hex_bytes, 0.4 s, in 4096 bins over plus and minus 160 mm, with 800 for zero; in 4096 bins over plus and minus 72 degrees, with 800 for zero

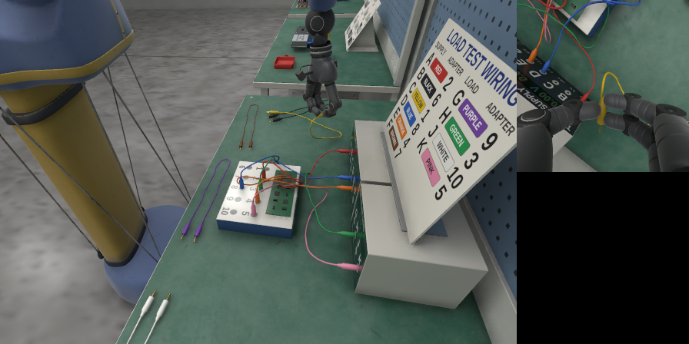R 181 452 798, 11 99 -13, -42 16 90, 3, tips 0 -14 159, 15 10 160, -15 12 161. Base. Camera 1416, -3 65 76, 100 5 0

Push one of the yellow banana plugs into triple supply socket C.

A7F46697E87589FB08FFF80080D8008007F37FB8007F37F4800800800
